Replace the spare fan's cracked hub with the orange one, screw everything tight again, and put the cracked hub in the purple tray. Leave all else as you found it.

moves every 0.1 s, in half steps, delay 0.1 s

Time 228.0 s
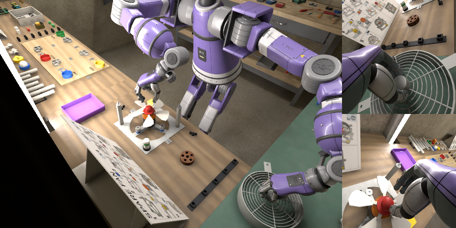C544 R483641418500600500401500516032t515523624i524570626m507571625r490540566e460572466 L591662328500600500599500487029t515475624i524432625m507430625r490458557e621587388

R473496521500460500500t500501500i500497500m500498500 L500418500500506500500
R473498521500458500500t501503500i500498500m500499500 L500402502500512500500t501486497r500499499
R473498519500460500500t501508498i499496499m500496499r500501498 L500394500500518500500t501484496i499507498m499508497
R471498521500462500500t500499500i500499500m500500501r500500501 L498390500500524500500t501482495i499508498m499509497
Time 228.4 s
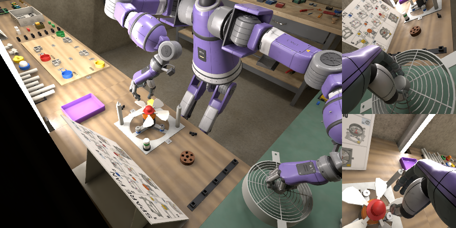C544 R479641422500600500400500490027t515526624i524567625m506569625r490540566e454570473 L591646328500600500598500481029t515475624i524432625m507430625r490457556e624585390

R471498521500460500500t500505499i499497499m500497499r500500499e465482554 L488390505500528500500t502481495
R471498521500460500500t499496502i500502501m500500501r500500501e467484556 L473400513500528500500
R473498521498460500500t500504500i500499500m500498499e467488560 L443432527500528500500
R473498521498462500500t500497501i501502501m500501501r500500501e469492562 L416466538500528500500
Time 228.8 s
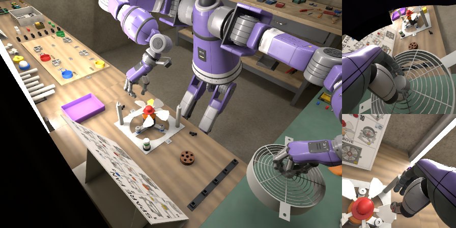C544 R473641426500600501407501462023t515528624i523566625m506567625r490540565e447566484 L588624330499600499593500463029t516475624i524432625m506431625r490457556e621581389

R471498519500460500500e471490565 L398488545500528500500
R471498519500460500500 L394496545500526500500
R473498521500462500500i500501500 L398500547502524500500
R473498521500462500500 L398500547502524502500
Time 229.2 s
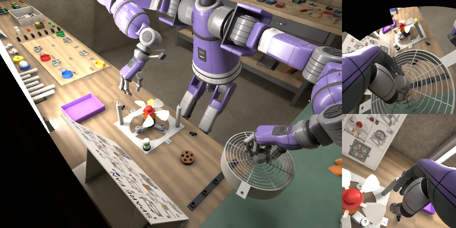C544 R467640431500600500422500437026t515527624i524567626m506568625r490540566e440565498 L567622339500600499584499445028t516475624i524432625m506431625r490457556e619579387

R471498521500460500500 L398500547500524502500
R471498521500460500500 L398498545500524502500t500482495
R473498519498460500500e490500573 L396498545500524502500
R475502519500460500500e493496566 L396500547500524502500
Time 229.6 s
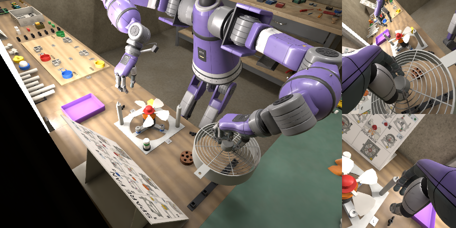C544 R461640435500600500443500418026t515526624i524568626m506568625r490540566e436566513 L546622349499600499573500432028t515475624i524432625m506431625r490457556e611578384

R475502519500460500500 L400500551500524500500
R477504517500462500500 L405500555500524500500e437486481
R477504515498462500500 L413498566500526502500e445482487
R479508515500462500500e500510540 L424498578500526502500
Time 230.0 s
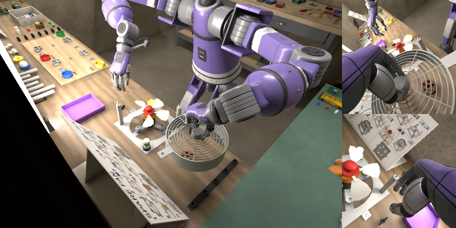C544 R456641439500600500472500404026t515526624i524568626m506568625r490540566e436566528 L523622362499600499557500418028t515475624i524432625m506430625r490457556e596574378

R483512515500460500500e498522538 L434498585500524502500
R485514513500458500500e498522532 L437500593500524500500
R485514511500460500500e499520520 L438498591500524500500
R487516511500460500500e499516514 L437498593500526502500
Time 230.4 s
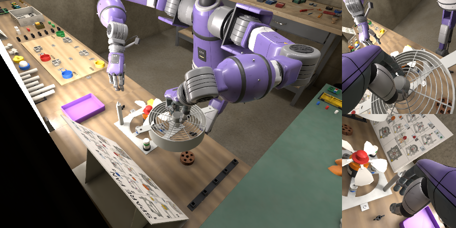C544 R453643442501600500501500400026t515526624i524568626m506568625r490540566e435570534 L509622381499600499542499409028t515475624i524432625m506430625r490457556e586573377

R488520509500460500500 L438498591500524502500
R490524508500460502500 L441502593502524500500
R490520504498460502500 L439496593500524502500e424490504
R492526506500460500500 L439502593500524502500e420486510
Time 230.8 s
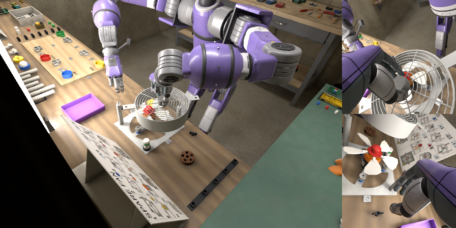C544 R450648443500600500528500404026t515526624i524568626m506568625r490540566e435574535 L496622400499600499525500403028t515475624i524432625m506430625r490457556e572572377

R496528504500460500500 L440506591500526500500e415492514
R498530502500460500500 L444516583502526500500e417504516
R498536502500460500500 L465548554502518500500e440520511
R498530500498460502500 L485566523500510502500
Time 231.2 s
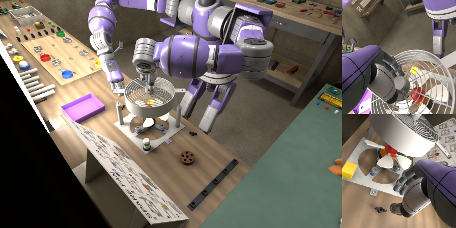C544 R450653444501600501551500414026t515526624i524568626m506568625r490540566e434579532 L486625416499600500509500400028t515475624i524432625m506430625r490457556e559571380

R502534500500460502500 L500572502500504502500
R502538500500460500500 L502560498
R500542500500472500500 L500530498
R500548502500484500500 L500510500
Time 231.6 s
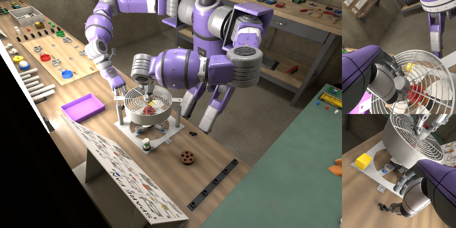C544 R450660444500600500573500432026t515526624i524568626m506568625r490540566e434585527 L485639417498600500506500400028t515475624i524432625m506430625r490457556e554577380

R500532502
R500514500
R500500498500500502500
R500500500
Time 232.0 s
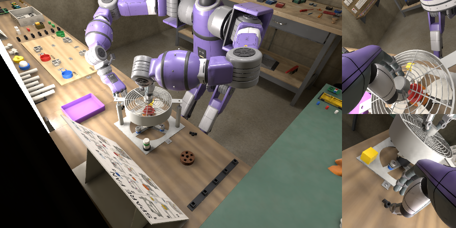C544 R450666444500600500576500435026t515526624i524568626m506568625r490540566e434590525 L485639417498600500506500400028t515475624i524432625m506430625r490457556e555578380

hold
hold
L504504498500502504500
L508508496500504508500
L506510498500504508500
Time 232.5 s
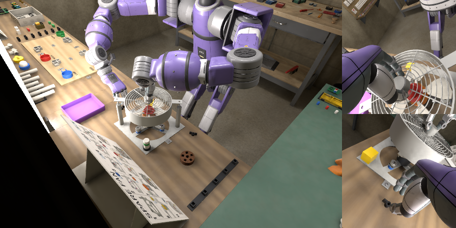C544 R450666444500600501576501435026t515526624i524568626m506568625r490540566e434590524 L486640417496600500506500400028t515475624i524432625m506430625r490457556e555579380

L504510500
L500506502
L500502502500498500500
L500500500500500500500
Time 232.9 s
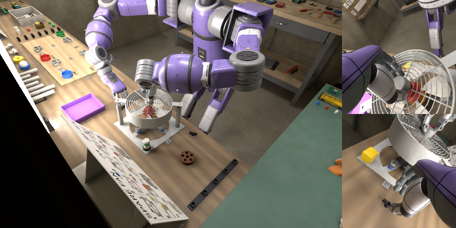C544 R450666444500600501576501435026t515526624i524568626m506568625r490540566e434590525 L486641417494600500504500400028t515475624i524432625m506430625r490457556e557580379

L500502496500502500500
hold
L500502500
L500504502500498498500
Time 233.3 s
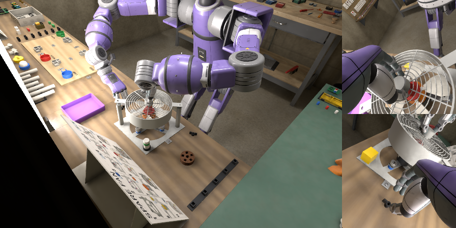C544 R450666444500600501576501435026t515526624i524568626m506568625r490540566e434590525 L486642417494600500504501400028t515475624i524432625m506430625r490457556e557581379

L500506502i498509498m501510497
L500506502500502498500e492494502
L500502502500502498500
L498500500500500498500
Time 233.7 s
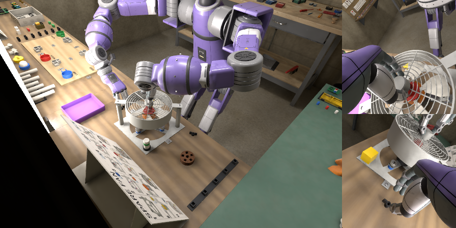C544 R450666444500600501576501435026t515526624i524568626m506568625r490540566e434590525 L486643417495600500504500400028t515475624i523432625m507430625r490457556e556580379

L500500496500496498500
L500504498500498498500
L500506500
L500508500500502498500
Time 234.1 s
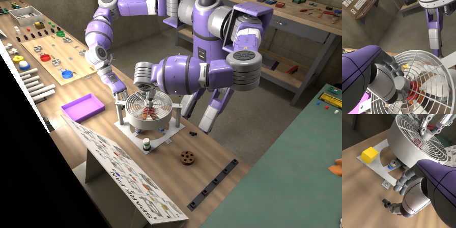C544 R450666444500600501576501435026t515526624i524568626m506568625r490540566e434590525 L486644417496600500505500400028t515475624i523432625m507430625r490457556e555580380

L500510500
hold
hold
hold
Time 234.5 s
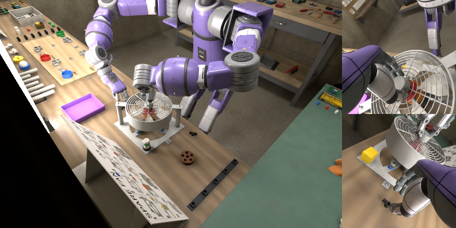C544 R450666444500600501576501435026t515526624i524568626m506568625r490540566e434590525 L486645417497600500504500400028t515475624i523432625m507430625r490457556e555581380

L500500500t501491498i499504499m500505498
Lt501500500i500500501m500501500
Lt500501500i500499500m500499500
Lt500501500i500498500m500498500
Lt500501500m500498500
Lt500502500i500497500m500497500
Lt500503500i500497500m500497500
Lm500498500r500500501
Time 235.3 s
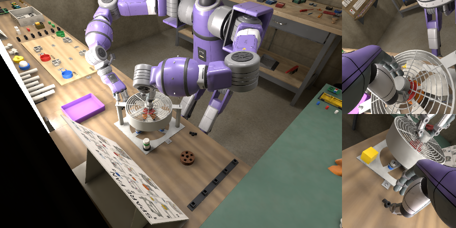C544 R450666444500600501576501435026t515526624i524568626m506568625r490540566e434590524 L486645417497600500504500400035t515478624i523429625m507427626r490457556e555581380

Lr500502505
Lm500501500r500503506
L500486500r500502507
L500462500r500501505
L510438498500504500500t500495500i500505500m500506500r500500504
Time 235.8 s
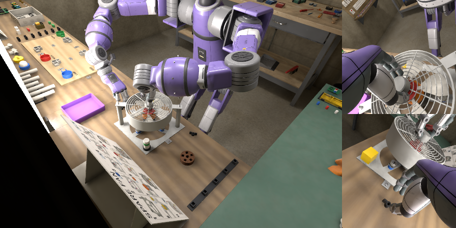C544 R450666444500600501576501435026t515526624i524568626m506568625r490540566e434590525 L486644417497600500504500400038t515480624i523427625m507426626r490460563e555580380

L526424495500510500500e522460497
L553436487500516498500t500495500i500505500
L581460480500522498500t500497499m500502499
L603486475500522498500t501491498i500504499m499505498r500500498
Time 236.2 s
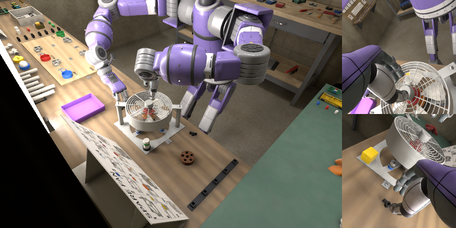C544 R450666444500600500576500435026t515526624i524568626m506568625r490540566e434589525 L491631415497600500498500400029t515475624i523432625m507432626r490460566e560574379

L609496473500522498500t500499500i501500500m499500500r500500501e588498490
L609500473500520498500m500499501r500500501e588498496
L609504473500520498500e590506500
Re500494498 L601520475500520498500e580514504
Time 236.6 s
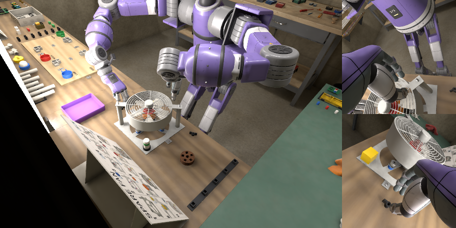C544 R450666444500600501576500435026t515526624i524568626m506568625r490540566e434590525 L516629409498600500481500402025t515473624i524433625m506433625r490460566e583574377

L591546477500524496500t500501500
L569570483500526496500
L540598490500524496500
L514604495498520498500e482534495
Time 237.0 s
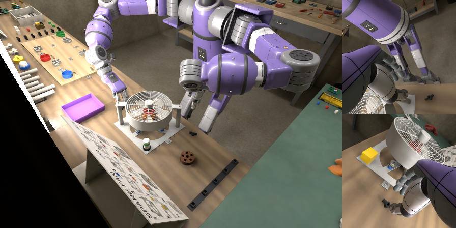C544 R450666444500600501576501435026t515526624i524568626m506568625r490540566e434589524 L532637405499600501466500406026t515474624i524432625m506432626r490460566e592579377

L502604500498518498500e468530494
L502594500500514498500
L500578500500508500500
L500552500
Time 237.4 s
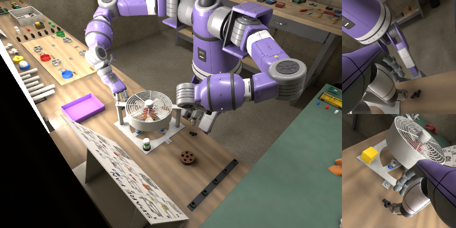C544 R450666444500600500576501435026t515526624i524568626m506568625r490540566e433589524 L534659405501600500454501411026t515474624i524432625m506432626r490460566e586586376

L500526502
hold
L500500500500502500500
hold
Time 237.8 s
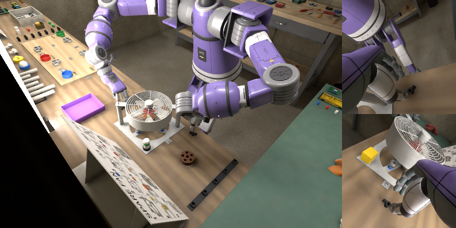C544 R450666444500600501576501435026t515526624i524568626m506568625r490540566e433589524 L534666405500600500453500412026t515474624i524432625m506432626r490460566e585589376

hold
R498526500500512500500 L498514498500488500500
R496548500498522498500 L498530496500476500500
R498556502498520498500e502520502 L498538496500470500500
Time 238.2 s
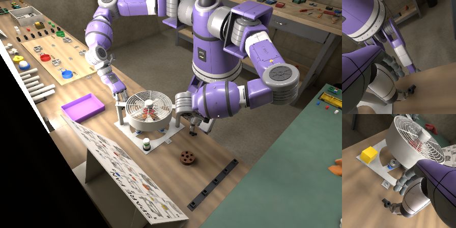C544 R449669444500600501572500431026t515526624i524568626m506568625r490540566e434592525 L534668405500600500458500409026t515474624i524432625m506432626r490460566e585591377

R498544500498510500500e504514496 L498536496500474502500
R500526500500504502500e502510494 L498534496500484502500
R500510500 L500532498
L500522502
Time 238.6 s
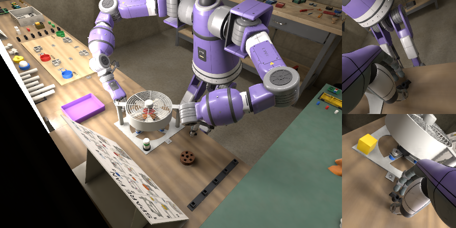C544 R449677444500600500567500426026t515526624i524568626m506568625r490540566e434594524 L533674404500600500471500404026t515474624i524432625m506432626r490460566e587592377

hold
L500500500
Rt500503500i500497500m500497500 Lt500498500i500503500m500503500
Rt500505500i500494500m500495500 Lt500496500i500505500m500506500
Rm500495500 Lt500496500i499505500
